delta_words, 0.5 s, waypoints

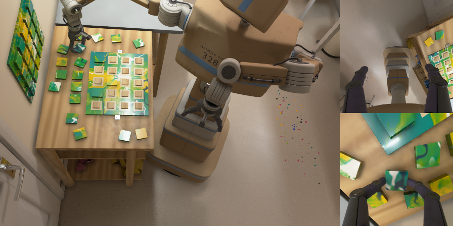R -291 1305 989, 0 100 -1, -52 -1 -85, 45, tips 0 -31 146, 0 30 146. L 264 1033 481, 0 100 0, -92 0 38, 126, tips 0 75 146, 0 -74 147. Base. Camera 1328, 12 89 44, 99 -14 0

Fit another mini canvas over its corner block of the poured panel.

R right 46 up 33 near 45 ccw 5 close 15t500512497i500483496 L right 0 tipaway 0
